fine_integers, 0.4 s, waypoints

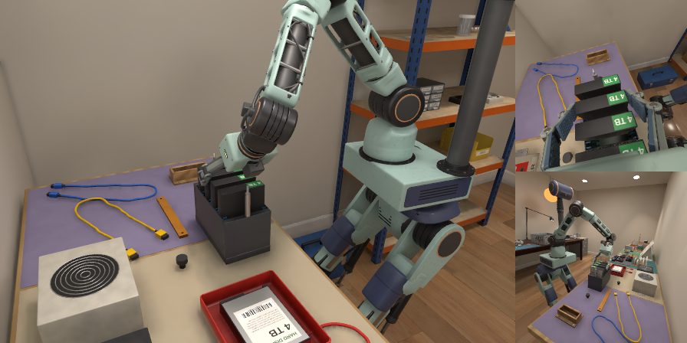R 492 25 162, 10 -72 -69, -99 -14 0, 101. Base. Camera 696 808 569, -30 -84 -44, -94 33 1
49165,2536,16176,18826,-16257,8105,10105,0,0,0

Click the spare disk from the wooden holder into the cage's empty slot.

49156,2558,14481,18884,-16240,7968,9145,2,-9,-1
